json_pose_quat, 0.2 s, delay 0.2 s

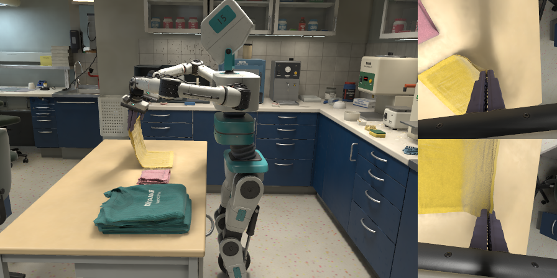R 553 -285 1025, 32 18 -93, 95 -12 30, 3. L 570 -19 1024, 23 -28 -93, 93 -23 30, 3. Base. Camera 281 1729 1442, -6 -96 -26, -100 6 2
{"right": {"position": [0.553, -0.285, 1.025], "rotation": [0.041, 0.725, 0.664, 0.180], "gripper": 0.003}, "left": {"position": [0.570, -0.019, 1.024], "rotation": [0.184, 0.784, 0.592, 0.006], "gripper": 0.003}, "base": [0.000, 0.000, 0.000]}

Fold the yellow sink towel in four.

{"right": {"position": [0.612, -0.289, 0.984], "rotation": [0.075, 0.722, 0.654, 0.212], "gripper": 0.000}, "left": {"position": [0.630, -0.022, 0.983], "rotation": [0.221, 0.773, 0.593, 0.037], "gripper": 0.000}}
